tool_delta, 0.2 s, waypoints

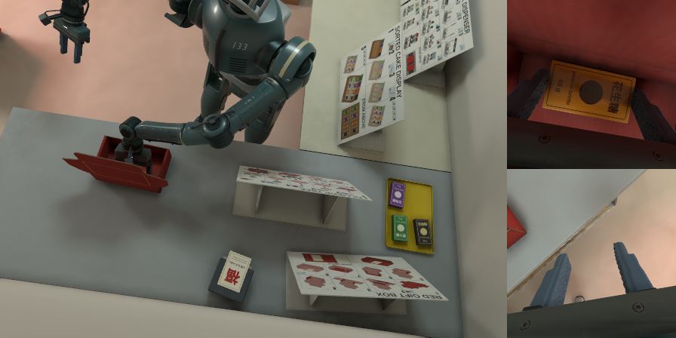R -536 1067 795, -30 87 -40, -80 -1 60, 50. L -330 1273 440, -9 87 -48, -98 0 19, 94. Base. Camera 1313, 7 93 35, 100 -8 0

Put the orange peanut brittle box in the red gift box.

R500500500 L496500506500500500512 B500500500
